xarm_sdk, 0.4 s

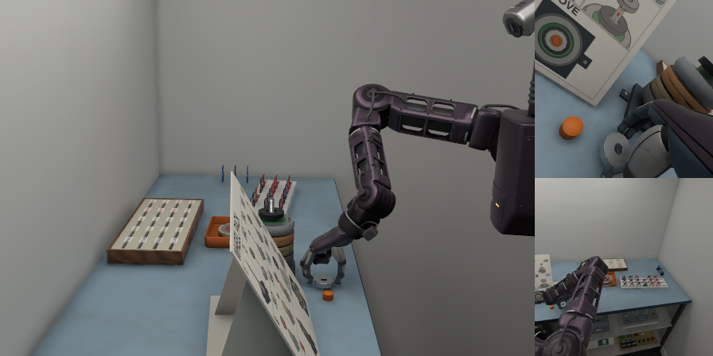R 455 12 919, 0 0 -100, 100 0 0, 46, tips 13 10 105, 20 68 106, 6 69 105, -8 34 55, -18 33 50. Base. Camera 385 1322 1492, 14 -95 -26, -99 -15 2
arm.set_servo_cartesian([455.4, 11.9, 919.4, 179.7, 0.0, 89.8])
arm.set_gripper_position(482)
arm.move_thumb(12.8, 10.3, 104.7)
arm.move_index(20.1, 68.5, 105.7)
arm.move_middle(5.6, 68.7, 105.4)
arm.move_ring(-8.0, 33.5, 55.0)
arm.move_little(-18.0, 32.8, 49.7)
base.move(0.0, 0.0, 0.0)

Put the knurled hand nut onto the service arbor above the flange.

arm.set_servo_cartesian([454.4, 12.1, 916.2, 179.7, 0.0, 89.8])
arm.set_gripper_position(226)
arm.move_thumb(12.6, 12.9, 104.8)
arm.move_index(20.0, 60.5, 105.7)
arm.move_middle(5.5, 64.3, 104.5)
arm.move_ring(-8.0, 33.6, 55.0)
arm.move_little(-17.9, 32.8, 49.6)
base.move(0.0, 0.1, 0.0)
